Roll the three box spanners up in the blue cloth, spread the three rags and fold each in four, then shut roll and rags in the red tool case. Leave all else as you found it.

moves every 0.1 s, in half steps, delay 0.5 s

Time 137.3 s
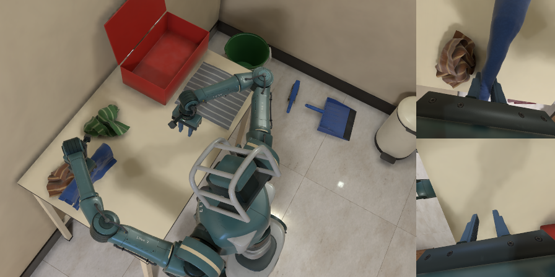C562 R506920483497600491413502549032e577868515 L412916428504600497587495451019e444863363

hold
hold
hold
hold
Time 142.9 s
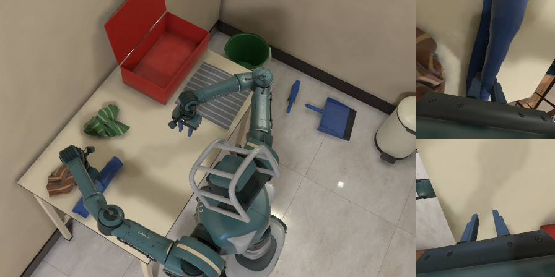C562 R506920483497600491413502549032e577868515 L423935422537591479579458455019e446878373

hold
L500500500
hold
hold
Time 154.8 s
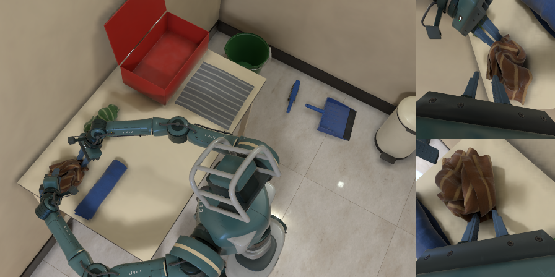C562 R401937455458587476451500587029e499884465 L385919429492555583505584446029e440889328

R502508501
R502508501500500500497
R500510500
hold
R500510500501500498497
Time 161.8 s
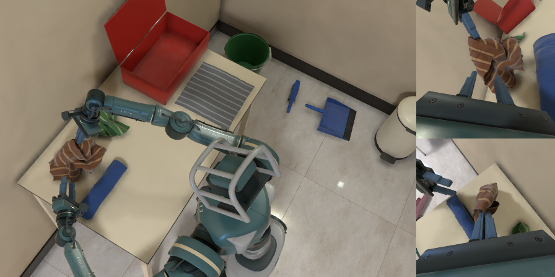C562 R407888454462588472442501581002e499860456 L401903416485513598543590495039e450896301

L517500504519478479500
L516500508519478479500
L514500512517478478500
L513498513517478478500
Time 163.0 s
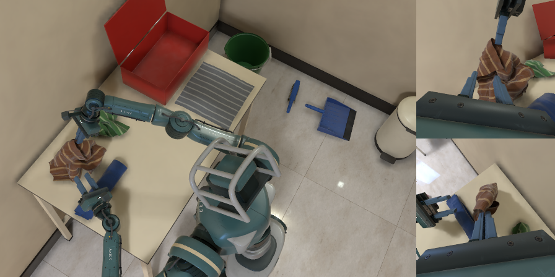C562 R407888454462588472442501581002e499860456 L411903422439494579567550555036e453910304

L515502514518478480500
L515502514516478479500
L515502517517478478500
L516502515518480480500
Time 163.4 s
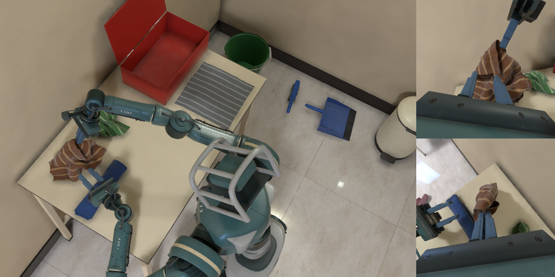C562 R407888454462588472442501581002e499860457 L414903426426495567563530572036e453919314

L511502509510488488500
hold
hold
L492500509500494500497
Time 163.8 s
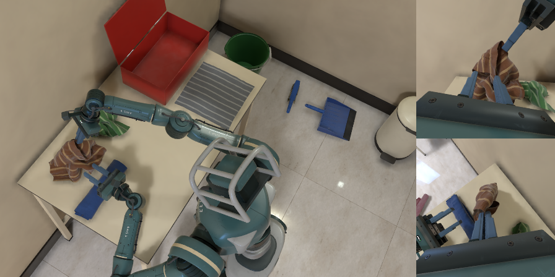C562 R407888454462588472442501581002e499860457 L418903429415500553552509585036e455927328

L488500518500490500500
L486502522500488500500
L486502522499488502495
L486502522499488502500
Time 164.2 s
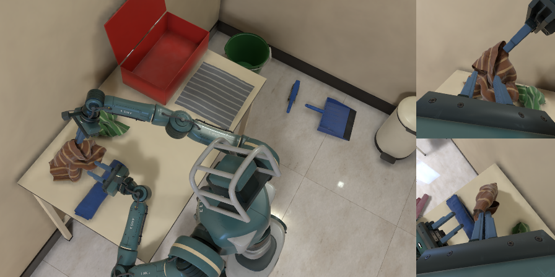C562 R407888454462588472442501581002e499860457 L419904431411504546546500589036e457930338

L485502519500490500500
L483500515500494500500
L485500516
L482502517501500498500
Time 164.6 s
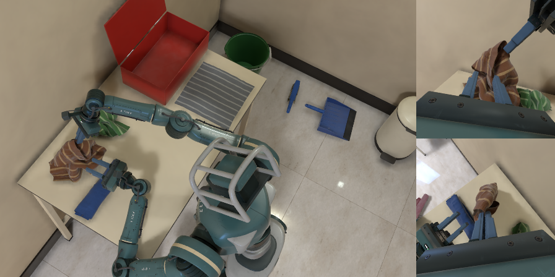C562 R407888454462588472442501581002e499860457 L417904435408504539539500592029e457931344

L480502516
L478502515
L480502513
L487500506
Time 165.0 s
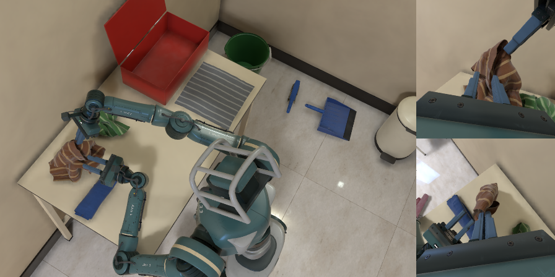C562 R407888453462588472442500581002e499860456 L412904437406503533533501594028e458930350

hold
L498500499
hold
hold
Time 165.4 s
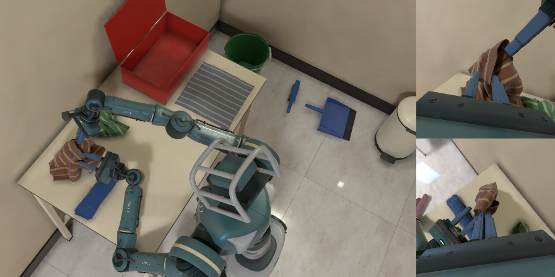C562 R407888454461588472442501581002e499860457 L408904440406503533533500594028e457928352

hold
hold
hold
hold
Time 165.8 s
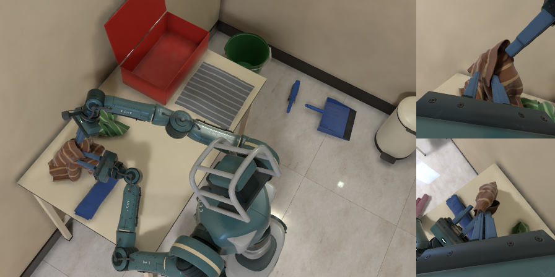C562 R407888454462588472442501581002e499860457 L407904441406504533533500594028e457928353

hold
hold
Le489488495
L502500501e471466490
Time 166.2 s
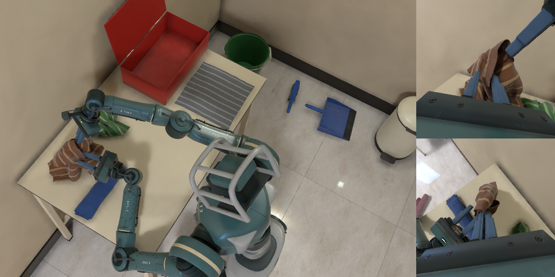C562 R407888454462588472442501581002e499860457 L407904441406504533533500594028e457928353

Le460446488
L500498500e460438488
Le465438491
L500500500500500500500e468438494
Le471434497
Le476434501
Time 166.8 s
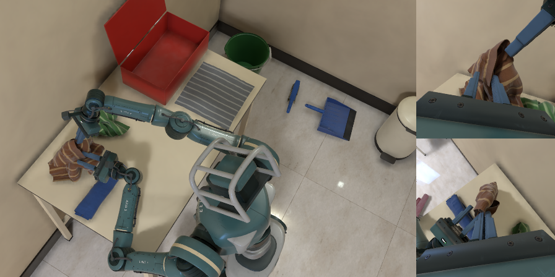C562 R407888454462588472442501581002e499860456 L407904441406503533533500594028e454924352

L500498500500500500500e481434504
Le486448503
L498500499
hold
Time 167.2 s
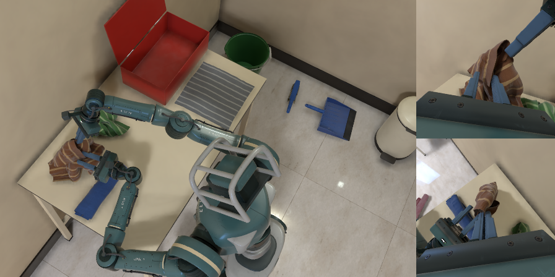C562 R407888454462588472442501581002e499860456 L407904441406503533533500594028e446911350

hold
hold
hold
hold
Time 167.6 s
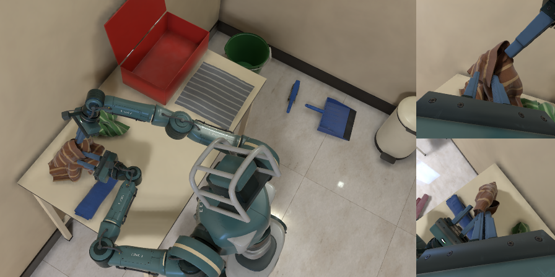C562 R407888454462588472442501581002e499860456 L407904441406503533533500594028e441897350

hold
hold
L502502504500500500484
L506502506500500500472
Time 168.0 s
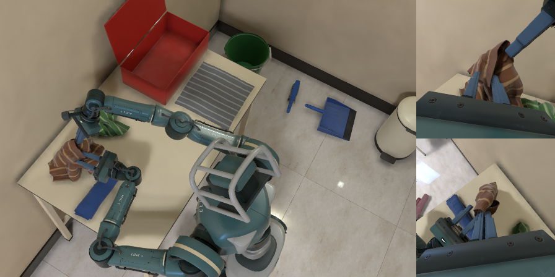C562 R407888454462588472442501581002e499860456 L407904441406503533533500594028e441897350

L505502503
hold
L500500500
hold
hold
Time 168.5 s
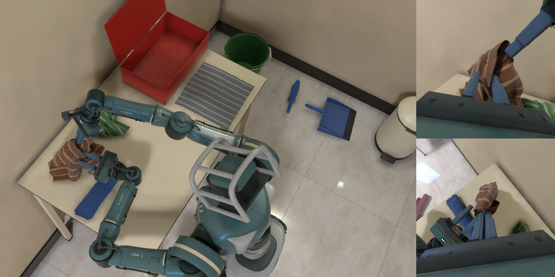C562 R407888454462588472442501581002e499860456 L407904441406503533533500594028e441897351

hold
hold
hold
hold
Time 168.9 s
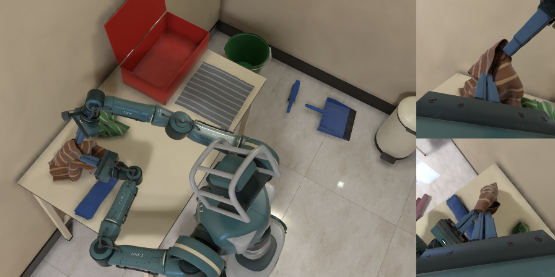C562 R407888454462588472442501581002e499860456 L408905441406503533533500594002e441897351

hold
hold
hold
hold
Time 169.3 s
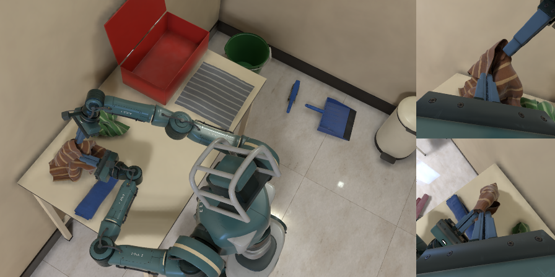C562 R407888454462588472442501581002e499860456 L408905442406503533533500594002e441897351

hold
R503496502499496502500 L498494499500514500500
R506492502498492503500 L497488498499528502500
R507490500498492503500 L497484498499534502500
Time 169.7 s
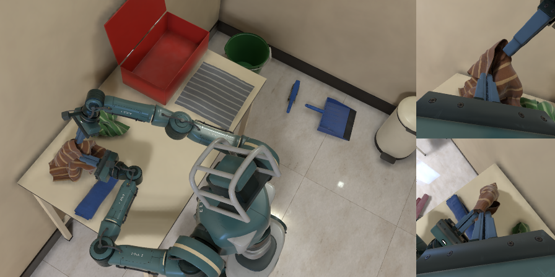C562 R407888454462588472442501581002e499860456 L408905441406503533533500594002e441897351

R507490500497494501500 L498484499500536500500
R506490502497494501500 L499484497500536500500
R507492500496492502500 L501484496500534500500
R508492503498492503500 L501484496500534500500
R506492502499492502500 L499484497500534500500
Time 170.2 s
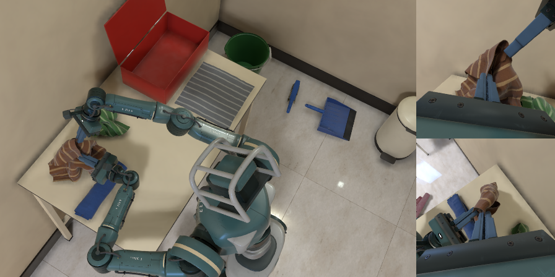C562 R408887454461587470439500579002e500860460 L407903441411503546546500589002e440896345

R506490499497492501500 L501484496500536500500
R507490500496494502500 L500484493500536500500
R508492503498494503500 L502484494498534499500
R508492503498492503500 L502484497497534501500
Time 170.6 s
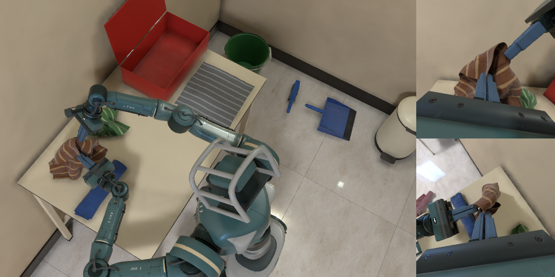C562 R409885454462586466435501576002e501859462 L407899440426503567567500574002e440892331

R507492500497492501500 L502486494499534502500
R509492501497492501500 L503486492500536500500
R508492498498494503500 L504484493500536500500
R509492501498494503500 L504484493500534500500
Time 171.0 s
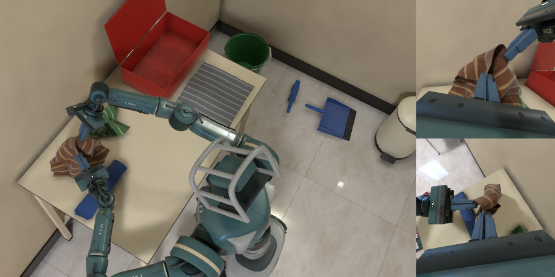C562 R411883454462585463431501573002e502858464 L407896439446503584584500554002e441888320

R509492501497492501500 L504484493497532501500
R510492499497492501500 L505484492492530502500
R510492499496492502500 L507482493483528503500
R511494502496494502500 L508484495476524504500
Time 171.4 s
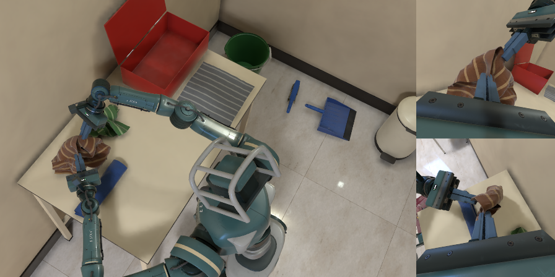C562 R412881454463583459427501568002e503858466 L408892438470504595595501530002e443886314

R509494501498494503500 L506484494472520506500
R510494499499492502500 L504484493472520506500
R510492499497492501500 L504484493472520506500
R508492498496492502500 L504484493472520506500
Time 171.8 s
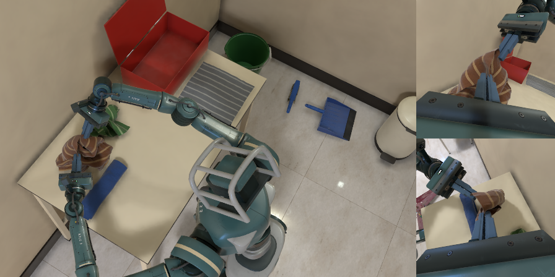C562 R414879454464582455423501564002e504858469 L409889436493508599600502507002e443883313

R510494499498494503500 L505482492472522506500
R512494500498494503500 L505482492474522507500
R512494500496492502500 L505484492474520507500
R511494498497492501500 L505484492473520504500
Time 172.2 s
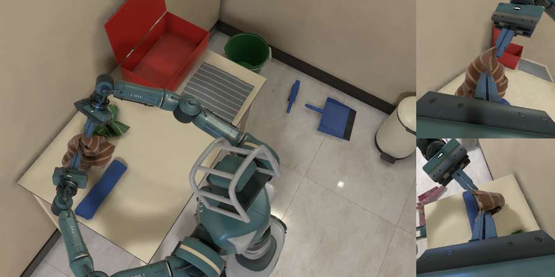C562 R417878455465580452420501560002e506858473 L410885435508528596599505490002e442869316

R512494500499494502500 L504484491473520504500
R512494500498494503500 L504484491474520507500
R513494499496492502500 L504482491474522507500
R510494499497492501500 L504482491475520505500
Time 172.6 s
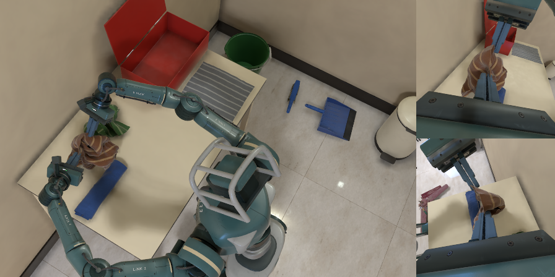C562 R419876455466579448417500556002e507858476 L411882433521547586596506473002e443860324

R507498500 L504490493484512502500
hold
R500500500
hold
